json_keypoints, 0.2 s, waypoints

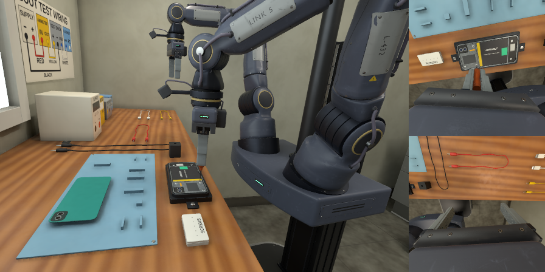R 362 -361 1070, 0 0 -100, 0 -100 0, 110. L 391 128 900, 0 0 -100, -35 -94 0, 14. Camera 550 571 1085, -33 -90 -27, -94 32 7
{"right": {"points": [362.2, -360.7, 1189.6, 362.0, -295.7, 1069.5, 362.0, -425.7, 1069.6]}, "left": {"points": [391.1, 128.0, 1019.7, 385.2, 112.2, 899.7, 396.9, 143.6, 899.7]}}

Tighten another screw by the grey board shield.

{"right": {"points": [362.6, -360.6, 1189.2, 362.5, -295.7, 1069.1, 362.5, -425.7, 1069.2]}, "left": {"points": [391.3, 128.0, 1021.7, 388.7, 118.0, 901.7, 393.4, 137.8, 901.7]}}
